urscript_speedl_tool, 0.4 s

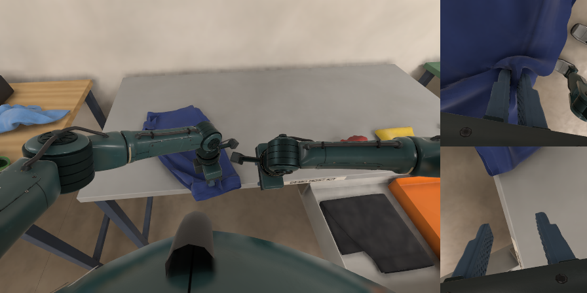R 118 515 350, -3 91 42, -8 -42 90, 50. L -32 595 375, 1 100 0, 30 -1 -95, 10. Base. Head -6 49. Camera 800, 0 75 66, 100 0 0

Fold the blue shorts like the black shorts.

speedl(in_tool([0.000, 0.000, 0.000, 0.00, 0.00, 0.00]), a=5) # right
rq_move(140) # right
speedl(in_tool([-0.001, 0.017, -0.004, -0.01, 0.03, 0.02]), a=5) # left
rq_move(144) # left
set_base([0.000, 0.000, 0.000])
set_head([0.00, 0.00])
